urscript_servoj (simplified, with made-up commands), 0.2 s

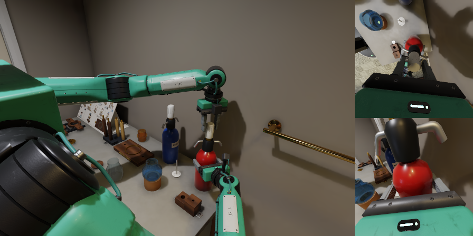R joints 27 35 -41 85 -60 29 -80, 681 -131 144, 53 83 -16, 84 -54 0, 89. L joints 82 -10 -69 50 -111 101 118, 678 -135 318, 0 0 -100, 88 -48 0, 45. Torso joints 668. Base. Camera 58 -484 700, 68 58 -44, 66 -75 3
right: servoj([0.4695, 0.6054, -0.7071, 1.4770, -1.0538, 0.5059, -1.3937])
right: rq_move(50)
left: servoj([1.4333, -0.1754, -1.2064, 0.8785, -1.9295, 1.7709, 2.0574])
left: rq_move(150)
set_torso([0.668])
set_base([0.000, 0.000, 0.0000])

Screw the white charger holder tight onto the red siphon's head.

right: servoj([0.4701, 0.6063, -0.7077, 1.4785, -1.0541, 0.5048, -1.3914])
right: rq_move(89)
left: servoj([1.4269, -0.1786, -1.1888, 0.8759, -1.9478, 1.7802, 2.3661])
set_base([0.000, 0.000, 0.0001])
